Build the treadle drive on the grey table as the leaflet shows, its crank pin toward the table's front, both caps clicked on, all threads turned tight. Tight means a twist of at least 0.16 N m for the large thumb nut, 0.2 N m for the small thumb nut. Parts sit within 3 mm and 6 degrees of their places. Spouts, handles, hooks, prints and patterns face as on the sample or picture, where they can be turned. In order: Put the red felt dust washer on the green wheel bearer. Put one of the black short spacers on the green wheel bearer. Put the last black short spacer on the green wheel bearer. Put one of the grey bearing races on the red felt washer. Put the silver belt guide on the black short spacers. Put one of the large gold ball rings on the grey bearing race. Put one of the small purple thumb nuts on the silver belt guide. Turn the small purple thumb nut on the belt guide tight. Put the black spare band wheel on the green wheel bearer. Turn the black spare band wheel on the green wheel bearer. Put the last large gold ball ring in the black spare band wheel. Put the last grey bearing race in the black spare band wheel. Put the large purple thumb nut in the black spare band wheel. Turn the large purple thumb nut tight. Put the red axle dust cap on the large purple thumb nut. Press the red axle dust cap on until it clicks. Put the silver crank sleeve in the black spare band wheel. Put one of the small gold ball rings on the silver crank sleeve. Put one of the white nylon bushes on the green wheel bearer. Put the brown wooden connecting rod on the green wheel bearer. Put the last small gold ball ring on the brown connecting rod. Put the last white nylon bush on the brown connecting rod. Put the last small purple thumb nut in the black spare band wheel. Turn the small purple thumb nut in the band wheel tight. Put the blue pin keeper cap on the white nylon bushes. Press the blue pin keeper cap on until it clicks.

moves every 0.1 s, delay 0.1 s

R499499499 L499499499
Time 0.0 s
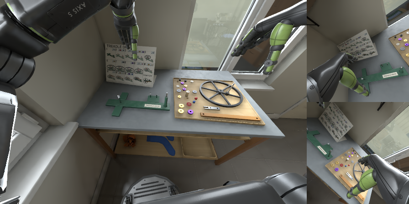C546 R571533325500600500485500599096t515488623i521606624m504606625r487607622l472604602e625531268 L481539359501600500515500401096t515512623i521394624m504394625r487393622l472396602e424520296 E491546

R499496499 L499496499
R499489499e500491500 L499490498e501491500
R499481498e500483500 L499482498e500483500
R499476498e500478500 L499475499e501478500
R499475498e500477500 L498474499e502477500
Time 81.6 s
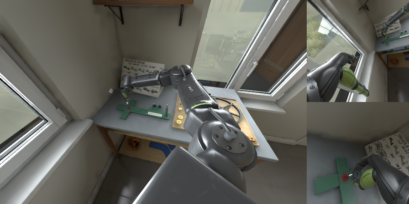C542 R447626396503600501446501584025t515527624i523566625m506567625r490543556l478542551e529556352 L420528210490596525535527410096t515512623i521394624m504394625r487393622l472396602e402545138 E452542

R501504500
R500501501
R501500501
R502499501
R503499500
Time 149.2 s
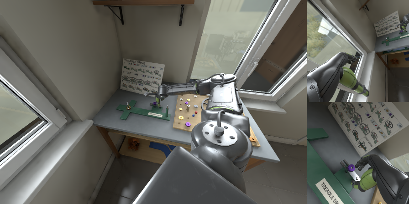C542 R507638400500600500491500600040t516519624i524575625m506573625r490540566l479539559e572559342 L420528210490596525535527410096t515512623i521394624m504394625r487393622l472396602e401545138 E452542

R469499508
R470499494m500501500
R474498482t505506500e488501505
R490500477e501496500
R507499480
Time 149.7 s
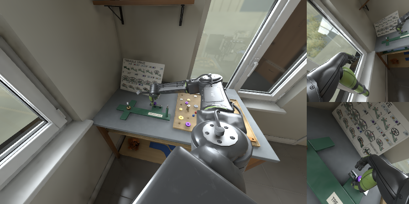C542 R494638400500600500491500600040t515519624i524574625m506574625r490540566l479539559e563561346 L420528210490596525535527410096t515512623i521394624m504394625r487393622l472396602e401546138 E452542

R521499487
R530500495
R534501504
R529501510m498490498
R515500516
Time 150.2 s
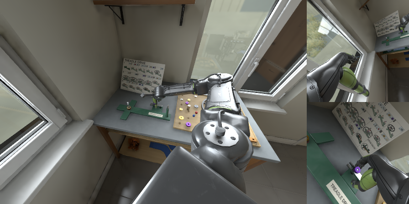C542 R504638397500600501491499600044t515520624i526580626m507577626r490540566l479539559e572559342 L420528210490596525535527410096t515512623i521394624m504394625r487393622l472396602e402545138 E452542

R495499522i499497500m500499500
R478499518t500499500i500499500m500501500
R469499508
R469499494m500501500
R474498481t505506500i500501500
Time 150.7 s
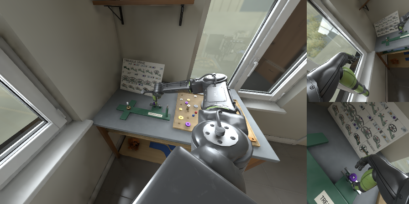C542 R498638404501600500491500600046t511514624i524574625m506574625r490540566l479539559e563562346 L420528210490596525535527410096t515512623i521394624m504394625r487393622l472396602e401545138 E452542

R490500477
R507500480t500501500
R521499487
R530499495
R534500504m499495499
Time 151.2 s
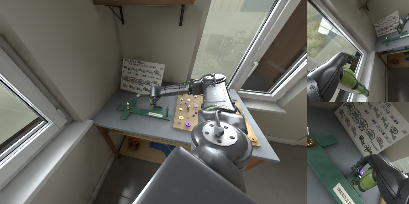C542 R499638396500600501491499600044t515519624i524575625m508582626r490540566l479539559e570561343 L420528210490596525535527410096t515512623i521394624m504394625r487393622l472396602e401545138 E452542

R528500510m498489499
R514500516i498492499m499495499
R495499522i499497500m500499500
R478499519i500499500m500501500e477502512
R469500508
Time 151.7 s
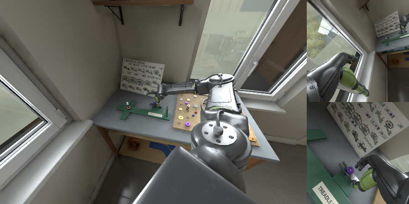C542 R505638404500600500492500600040t515519624i523574625m506573625r490540566l479539559e567561344 L420528210490596525535527410096t515512623i521394624m504394625r487393622l472396602e401545138 E452542

R469499494m500501500
R474498481t506506500
R490499476
R507500480
R521499488
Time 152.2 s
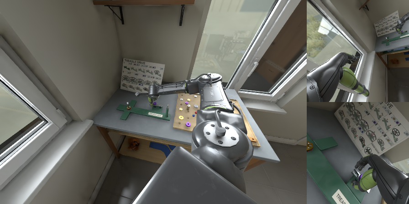C542 R494638397501600500492500600040t515519624i524574625m506574625r490540566l479539559e565561345 L420528210490596525535527410096t515512623i521394624m504394625r487393622l472396602e402545138 E452542

R530499496
R535501504
R528500510m499490498
R514500516
R494499522m500499500
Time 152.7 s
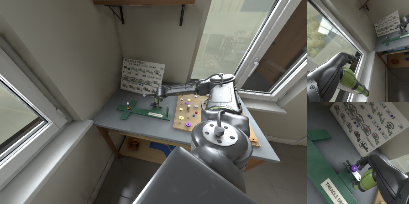C542 R507638398501600500491500600041t515520624i524576626m506575625r490540566l479539559e573559341 L420528210490596525535527410096t515512623i521394624m504394625r487393622l472396602e401545138 E452542

R479499518m500501501
R469499507
R475499495
R490498487
R504499486t503504500
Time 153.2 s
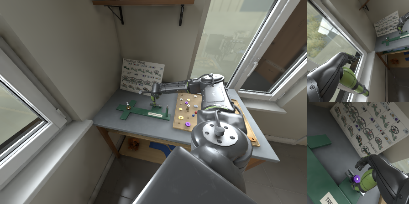C542 R497638403500600500491500600042t514518624i524574625m506574626r490540566l479539559e564562345 L420528210490596525535527410096t515512623i521394624m504394625r487393622l472396602e401545138 E452542

Rt500501500
hold
R500499499
hold
hold
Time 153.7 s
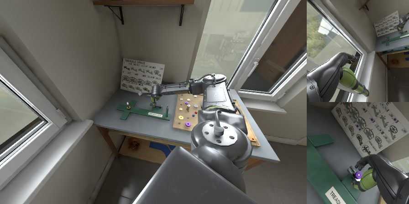C542 R499638400500600500492500600040t515520624i524574625m506574626r490540566l479539559e566562345 L420528210490596525535527410096t515512623i521394624m504394625r487393622l472396602e401545138 E452542

hold
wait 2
R489499497e492497504
R481499493e486500506
R492498489
R511499487
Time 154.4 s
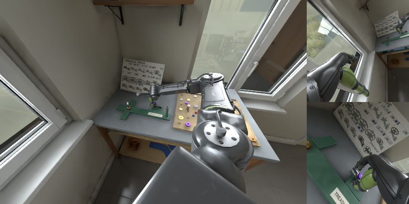C542 R494638398500600500491500600040t515520624i524574625m506574626r490540566l479539559e563561346 L420528210490596525535527410096t515512623i521394624m504394625r487393622l472396602e401546138 E452542

R526499493
R533500500
R533501507m498492498
R524501513m499492498
R505499519i498494499m500498499
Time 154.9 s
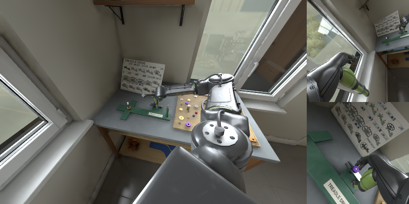C542 R507639398500600500491500600041t515520624i524576626m506574625r490540566l479539559e573559341 L420528210490596525535527410096t515512623i521394624m504394625r487393622l472396602e401546138 E452542

R486498522m500501500
R472499513i500500501
R467500501i500501500
R471498487
R480498479t506507500
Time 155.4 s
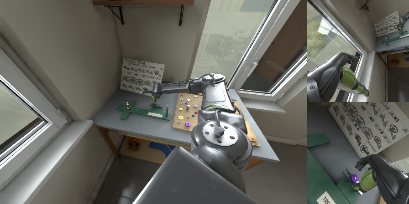C542 R498639404501600500491501600046t510514624i523574626m506574625r490540566l479539559e564562346 L420528210490596525535527410096t515512623i521394624m504394625r487393622l472396602e401546138 E452542

R499500478t502502500
R514500483500500501500
R527499491
R533499499
R532501508m498492499
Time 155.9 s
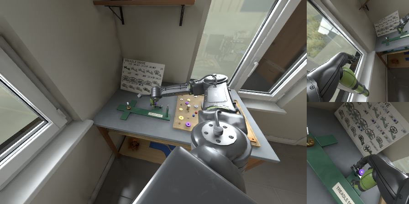C542 R501638396499600501491499600045t515520624i524576625m508583626r490540566l479539559e571560342 L420528210490596525535527410096t515512623i521394624m504394625r487393622l472396602e402546138 E452542

R523501513m499492499
R504500519i499494500m500498500
R486499521i500499500e480502511
R472499513m500501500
R467498502
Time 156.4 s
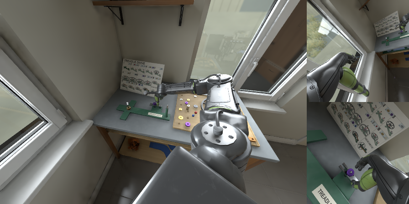C542 R503639405500600500491500600040t515519624i523574625m506573625r490540566l479539559e566561345 L420528210490596525535527410096t515512623i521394624m504394625r487393622l472396602e401546138 E452542

R471498487
R481498479t505507500
R498500478t501502500
R514499483
R527499491
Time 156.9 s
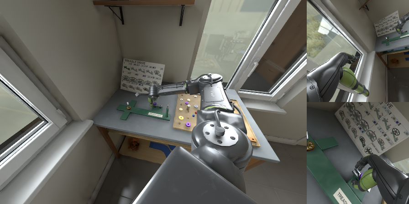C542 R495639397500600500491500600040t516520624i523574625m506574625r490540566l479539559e566561345 L420528210490596525535527410096t515512623i521394624m504394625r487393622l472396602e402546138 E452542

R533500500
R532501507m498492499
R523501513i499495500m499492499
R504500519i499494500m500498500
R486499522i500499500m501500500
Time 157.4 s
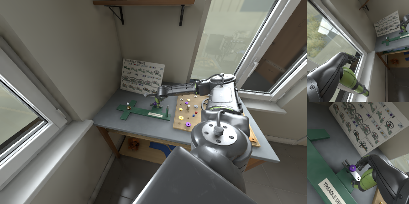C542 R507639401500600500492500600040t516520624i524575625m506573625r490540566l479539559e571560342 L420528210490596525535527410096t515512623i521394624m504394625r487393622l472396602e401546138 E452542

R473499513
R468499501m500501500e476503511
R470498487
R480498479t505507500
R499500477t501502500
